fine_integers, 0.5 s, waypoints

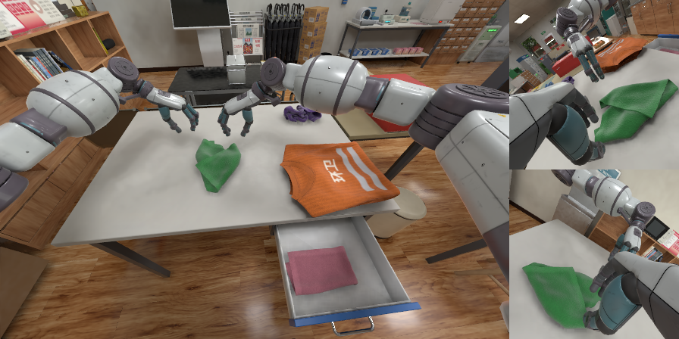R 795 13 937, 2 14 -99, 8 99 14, 40, tips 21 28 153, 30 88 155, 6 88 154. L 857 225 928, 0 -13 -99, -6 99 -13, 40, tips 21 -28 153, 30 -88 154, 6 -88 154. Base. Head -6 49. Camera 225 -8 1350, 66 -6 -75, -10 -100 0
79462,1276,93697,1278,31150,2223,3988,2144,2771,15320,2991,8803,15471,590,8796,15425,85731,22469,92803,961,-31265,2115,3964,2128,-2795,15317,2982,-8785,15438,598,-8813,15434,0,0,0,-983,8512

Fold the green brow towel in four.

83074,464,91843,-1519,31289,2046,4005,2129,2745,15323,3019,8833,15460,602,8792,15401,87585,20458,91302,-284,-31254,2019,4016,2132,-2760,15323,2979,-8838,15448,598,-8834,15441,-16,0,0,-989,8523
